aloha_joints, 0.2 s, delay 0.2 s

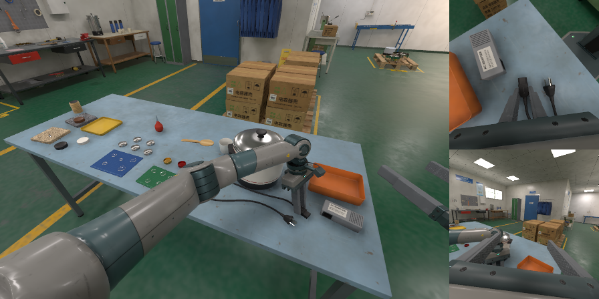R joints 14 23 24 142 -121 74 -1, 568 -297 333, 89 45 -7, 44 -89 -8, 128. L joints 66 -2 -68 57 -106 89 -70, 650 -127 17, -17 -25 -95, -84 55 0, 24. Torso joints 701. Camera 139 22 640, 76 22 -61, 28 -96 0
[1.154, -0.039, -1.179, 0.993, -1.849, 1.548, -1.219, 0.19, 0.244, 0.405, 0.424, 2.485, -2.108, 1.292, -0.009, 1.00, 0.701]

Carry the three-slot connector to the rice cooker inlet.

[1.192, 0.013, -1.155, 1.143, -1.814, 1.617, -1.093, 0.00, 0.340, 0.427, 0.300, 2.498, -2.209, 1.418, 0.097, 0.93, 0.702]
